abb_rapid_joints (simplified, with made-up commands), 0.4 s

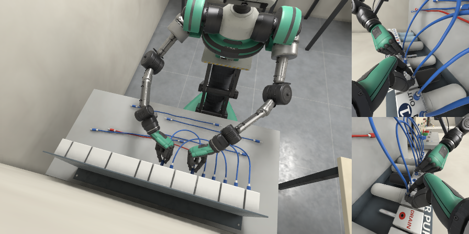R joints 56 34 -39 71 84 -51 -101, 694 -182 208, 78 4 -63, -4 100 1, 1, tips 18 36 124, 16 59 126, 7 46 63, -11 43 56, -22 42 51. L joints 64 9 -50 62 59 -45 -75, 695 -46 205, 75 -3 -66, 4 100 0, 1, tips 13 -36 124, 17 -58 126, 7 -45 63, -10 -43 56, -22 -42 51. Torso joints 302. Base. Camera 872 -55 1022, -43 -14 -89, -27 96 -2
T_ROB_R: MoveAbsJ [56.2,34.4,-38.6,70.9,84.1,-50.8,-101.1], v10, fine, tool0;
T_ROB_R: g_MoveTo 0.9;
T_ROB_R: Set_thumb [17.5,36.3,123.9];
T_ROB_R: Set_index [15.6,58.8,125.6];
T_ROB_R: Set_middle [6.7,45.6,62.5];
T_ROB_R: Set_ring [-10.6,43.0,55.8];
T_ROB_R: Set_little [-22.2,42.0,50.7];
T_ROB_L: MoveAbsJ [64.4,9.1,-50.4,62.0,59.1,-45.0,-75.4], v10, fine, tool0;
T_ROB_L: g_MoveTo 0.8;
T_ROB_L: Set_thumb [12.8,-35.7,123.9];
T_ROB_L: Set_index [17.0,-57.6,125.9];
T_ROB_L: Set_middle [6.6,-45.3,62.5];
T_ROB_L: Set_ring [-9.9,-42.6,55.8];
T_ROB_L: Set_little [-21.8,-41.9,51.1];
Set_torso [302.1];
Set_base [0.0,0.0,0.0];

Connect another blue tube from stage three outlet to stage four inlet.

T_ROB_R: MoveAbsJ [60.2,29.9,-37.4,59.3,89.3,-55.5,-112.9], v150, fine, tool0;
T_ROB_R: g_MoveTo 0.4;
T_ROB_R: Set_thumb [18.5,67.2,108.9];
T_ROB_R: Set_index [22.2,27.3,109.6];
T_ROB_R: Set_middle [6.6,45.3,63.4];
T_ROB_R: Set_ring [-10.3,43.0,55.8];
T_ROB_R: Set_little [-21.6,41.7,50.9];
T_ROB_L: MoveAbsJ [67.0,6.2,-48.3,52.4,68.1,-45.3,-89.1], v100, fine, tool0;
T_ROB_L: g_MoveTo 0.0;
T_ROB_L: Set_thumb [23.8,-70.2,106.4];
T_ROB_L: Set_index [22.0,-27.1,110.4];
T_ROB_L: Set_middle [6.6,-44.9,63.1];
T_ROB_L: Set_ring [-10.0,-42.6,55.6];
T_ROB_L: Set_little [-20.9,-41.0,51.6];
Set_base [-0.2,0.0,0.0];
